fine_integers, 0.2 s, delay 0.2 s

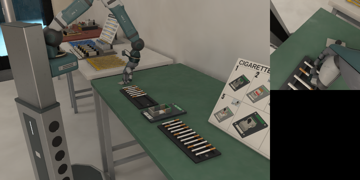R 333 -268 39, -48 -38 -79, 25 81 -53, 4, tips 18 33 106, 18 61 108, 6 44 75. Base. Camera -685 -1253 590, 68 62 -38, 66 -75 -6
33337,-26767,3864,-5327,-25831,6822,431,1773,3324,10634,1794,6120,10774,611,4390,7472,0,0,0

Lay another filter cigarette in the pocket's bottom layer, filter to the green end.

33261,-26911,3441,-5327,-25833,6824,447,1773,3272,10629,1759,6115,10845,603,4397,7469,7,0,1
